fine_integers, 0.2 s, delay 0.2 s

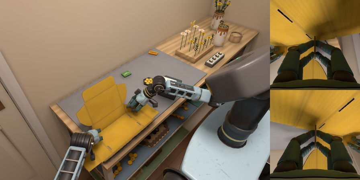R 542 -125 55, 45 44 -78, -54 83 15, 0, tips 19 -5 131, 19 7 130, -19 6 130, -19 -6 130. L 542 129 55, 45 -45 -77, 55 82 -15, 0, tips 19 6 129, 19 -6 130, -19 -5 130, -19 7 131. Base. Camera 40 360 846, 51 -52 -69, -72 -70 0
54229,-12526,5545,-6580,24213,4325,0,1894,-455,13081,1857,735,13017,-1857,620,13027,-1857,-576,12996,54176,12909,5540,6645,24185,-4391,0,1862,571,12903,1857,-628,12977,-1857,-534,13011,-1857,658,13084,0,0,0

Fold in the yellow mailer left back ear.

55205,-10589,5710,-2971,25137,2057,0,1915,2184,11374,1857,-3467,9160,-1857,-3261,9737,-1857,3474,9028,55171,10996,5821,3031,25132,-2056,0,1857,-1980,11158,1857,3331,9480,-1857,3382,9503,-1857,-3634,9088,7,2,0
